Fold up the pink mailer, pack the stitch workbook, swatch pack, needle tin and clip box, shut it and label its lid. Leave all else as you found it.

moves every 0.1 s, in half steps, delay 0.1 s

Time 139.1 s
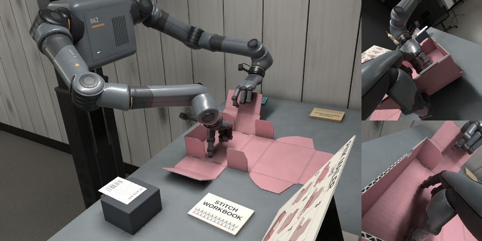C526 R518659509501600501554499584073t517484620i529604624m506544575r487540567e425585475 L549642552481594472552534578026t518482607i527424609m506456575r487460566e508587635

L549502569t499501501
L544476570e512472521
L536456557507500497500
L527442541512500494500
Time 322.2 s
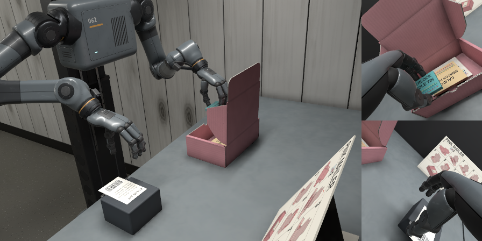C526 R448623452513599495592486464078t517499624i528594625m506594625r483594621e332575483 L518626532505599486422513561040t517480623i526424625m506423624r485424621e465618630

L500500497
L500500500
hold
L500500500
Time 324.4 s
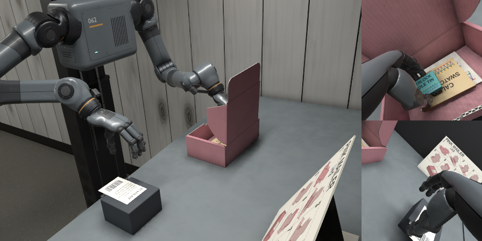C526 R448623453513599495592486464078t517499624i528594625m506594625r483594621e332575483 L529647520498600491420503560040t517480623i526424625m506423624r485424621e471617618

L500510500
L500510500
L499512502
L499512502
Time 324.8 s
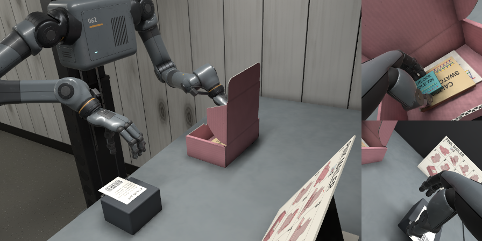C526 R448623453513599495592486464078t517499624i528594625m506594625r483594621e332575483 L529649520498600491420503560040t517480623i526424625m506423624r485424621e471617619

L500510500
L500500500
hold
hold
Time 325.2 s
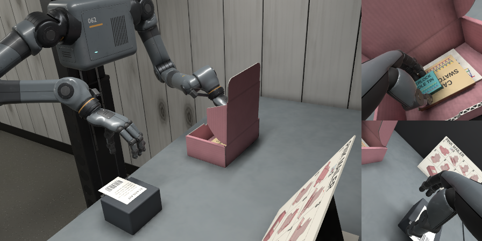C526 R448623453513599495592486464078t517499624i528594625m506594625r483594621e332575483 L529650521498600491420503560040t517480623i526424625m506423624r485424621e471617619

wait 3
Lt501488498i500508499m500503500r500502500
Lt500495500i500503500m500501500r500501500
Lt500501500i500499500m500499500r500499500
Lt500501500i500499500r500499500
Lt500502500i500498500m500498500r500498500
Lt500502500i500498500m500497500r500497500
Lt500506500i500495500m500495500r500495500
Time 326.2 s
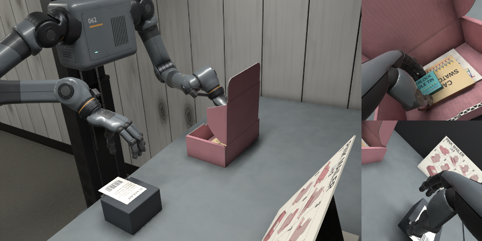C526 R448623453513599495592486464078t517499624i528594625m506594625r483594621e332575483 L529650520498600491420503560045t517483624i526422625m506421624r485422621e471617619

Lt500506500
Lr500497500
hold
hold
hold
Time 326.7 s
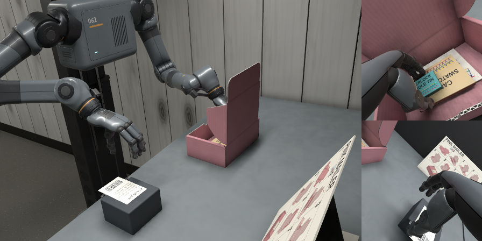C526 R448623453513599495592486464078t517499624i528594625m506594625r483594621e332575483 L529650520498600491420503560055t517489624i527417625m506417624r484417621e471617619

L500498500
hold
L500498500
L500494500
L502486501
L502470501498500496500
L499454502496500495500
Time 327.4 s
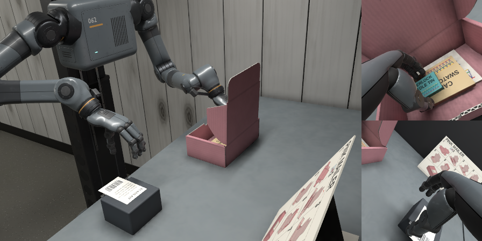C526 R448623453513599495592486464078t517499624i528594625m506594625r483594621e332575483 L529648521498600491420504560055t517489624i527417625m506417624r484417621e471617619

L496438502496500492500
L493428507494500491500
L480430515495500494500
L466438525496500495500
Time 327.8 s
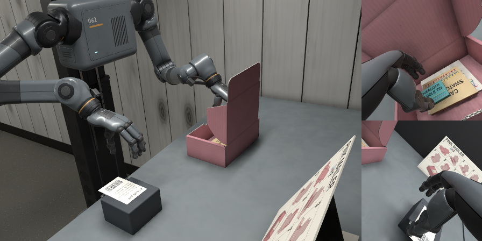C526 R448623452513599495592486464078t517499624i528594625m506594625r483594621e332575483 L528634522504599486420511559055t517489624i527417625m506417624r484417621e470617620

L454452534
L448468539
L455480532
L468488521
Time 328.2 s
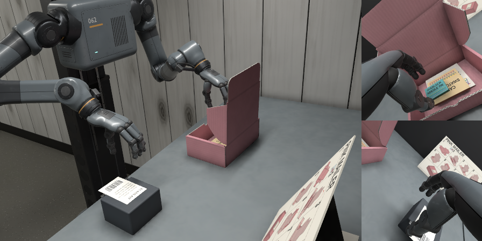C526 R448623453513599495592486464078t517499624i528594625m506594625r483594621e332575483 L518624529506599485420514559055t517489624i527417625m506417624r484417621e464618626

L485496511
hold
hold
hold
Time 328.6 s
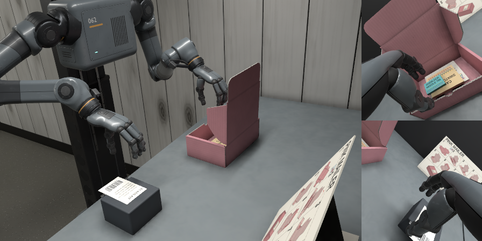C526 R448623453513599495592486464078t517499624i528594625m506594625r483594621e332575483 L516623531506599485420513559055t517489624i527417625m506417624r484417621e463618628

L506502512500502500500t500505500i500496500m500496500r500495500
L516506526500504500500
L528512547502506501500e504490547
L541518568503508502500i500498500m500498500
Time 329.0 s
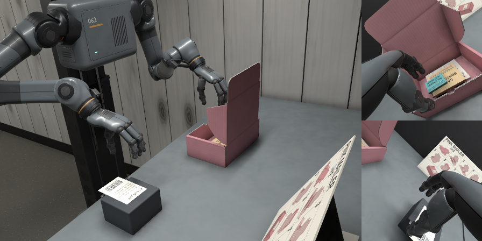C526 R448623452513599495592486464078t517499624i528594625m506594625r483594621e332575483 L518624535505599485422513561062t517493624i527414625m506414624r484413621e463617633

L548520578502508504500t500507500i501493500m500493500r499494500
L551520580502508504500t500510500i501490500m500490500r499490500
L555520578503508502500m500491500
L556520576503508502500
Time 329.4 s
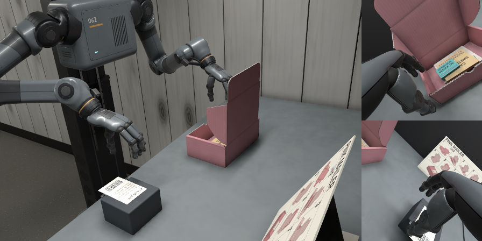C526 R448623453513599495592486464078t517499624i528594625m506594625r483594621e332575483 L528629551502599487425510566078t517501624i528406625m506406624r483405621e464613646

L559522576503510502500r500499500
L561522577502510504500
L559520576500508503500
L559522576502508501500
